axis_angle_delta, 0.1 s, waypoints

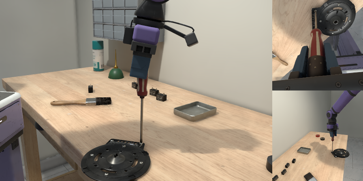R 769 86 201, -18 -2 -98, 7 -100 0, 27. Camera 836 -494 331, -12 95 -29, 99 13 1

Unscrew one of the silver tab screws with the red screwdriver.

position: -0.3 0.1 1.4; rotation: 0.68 -0.72 -0.10 0.9; gripper: 1.8
